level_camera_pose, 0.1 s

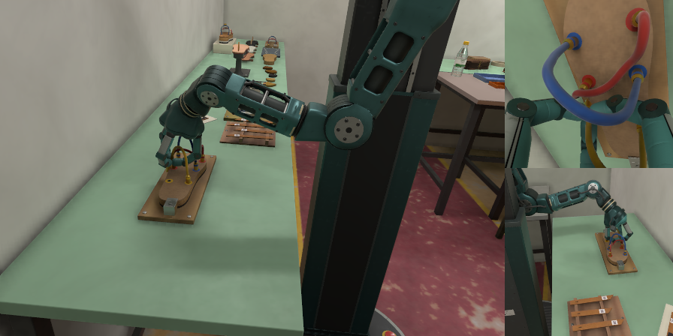R -170 402 770, -30 96 2, 59 20 -78, 5, tips 0 -11 137, 9 5 138, -10 6 138. Base. Camera 458, 3 46 89, 100 -6 0
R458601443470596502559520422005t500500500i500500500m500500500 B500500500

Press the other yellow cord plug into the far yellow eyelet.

R458599441475597500566517427000t500505496i492496495m508496494
